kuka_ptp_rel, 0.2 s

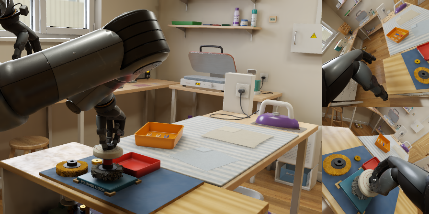R joints 115 85 -123 126 63 -47 76, 580 -227 973, -1 0 -100, 100 -2 -1, 22, tips 17 29 123, 25 67 124, 6 66 124, -13 41 57. L joints 90 51 -50 99 69 -98 62, 616 74 1192, 0 0 -100, -100 0 0, 96, tips 17 13 122, 29 -106 123, 6 -107 125, -18 -107 121. Torso joints 591. Camera -351 -669 1291, 94 29 -19, 30 -95 4

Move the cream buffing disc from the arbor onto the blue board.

R: PTP_REL {A1 2.80, A2 1.66, A3 2.04, A4 -0.05, A5 5.65, A6 -2.65, A7 -4.42}
R: GRIP(6.8)
L: PTP_REL {A1 0.03, A2 -0.05, A3 -0.03, A4 -0.04, A5 -0.01, A6 -0.01, A7 0.01}
